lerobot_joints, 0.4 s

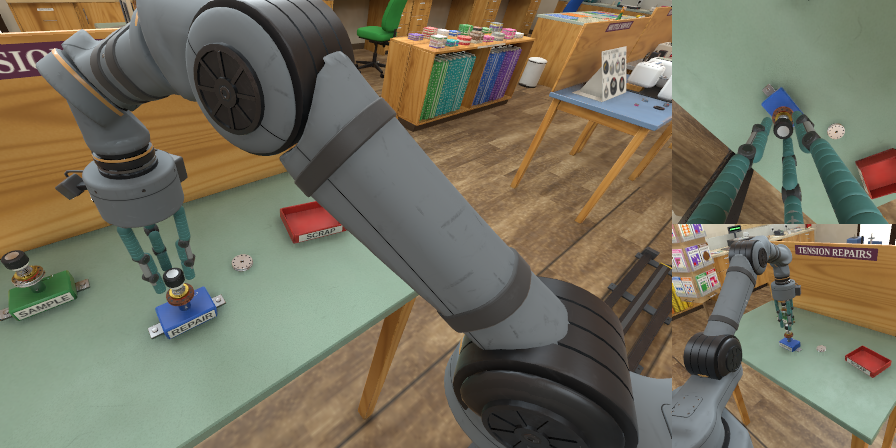R joints -32 8 49 63 -23 81 87, 621 276 981, 0 0 -100, 100 6 0, 38. Torso joints 789. Base. Camera 200 292 1400, 58 -49 -65, -59 -80 7
{"j1.pos": -31.7, "j2.pos": 7.5, "j3.pos": 48.9, "j4.pos": 62.7, "j5.pos": -22.9, "j6.pos": 81.1, "j7.pos": 87.2, "grip.pos": 30, "t1.pos": 789.2, "forward.pos": 0.0, "left.pos": 0.0, "turn_left.pos": 0.0}

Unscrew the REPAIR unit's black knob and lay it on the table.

{"j1.pos": -38.1, "j2.pos": 15.9, "j3.pos": 50.0, "j4.pos": 60.5, "j5.pos": -23.7, "j6.pos": 82.7, "j7.pos": 135.7, "grip.pos": 30, "t1.pos": 789.2, "forward.pos": 0.0, "left.pos": 0.0, "turn_left.pos": 0.0}
